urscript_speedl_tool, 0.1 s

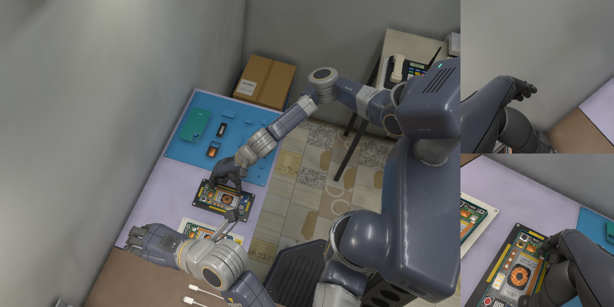R 29 1177 627, 6 95 -31, -94 16 31, 49, tips 15 3 125, 15 90 126, 7 44 74, -10 40 66, -21 39 59. L -119 871 319, -23 97 12, 85 26 -46, 96, tips 15 12 123, 21 -106 124, 4 -106 125, -12 -107 122, -28 -104 102. Base. Camera 2029, 3 84 55, 100 -4 0

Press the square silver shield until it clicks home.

speedl(in_tool([-0.006, -0.004, 0.031, 0.00, 0.00, 0.00]), a=5) # right
rq_move(124) # right
set_thumb([0.000, 0.000, 0.000]) # right
set_index([0.000, 0.000, 0.000]) # right
set_middle([0.000, 0.000, 0.000]) # right
set_ring([0.000, 0.000, 0.000]) # right
set_little([0.000, 0.000, 0.000]) # right
speedl(in_tool([0.000, 0.000, 0.000, 0.00, 0.00, 0.00]), a=5) # left
rq_move(0) # left
set_thumb([0.000, 0.000, 0.000]) # left
set_index([0.000, 0.000, 0.000]) # left
set_middle([0.000, 0.000, 0.000]) # left
set_ring([0.000, 0.000, 0.000]) # left
set_little([0.000, 0.000, 0.000]) # left
set_base([0.000, 0.000, 0.00])
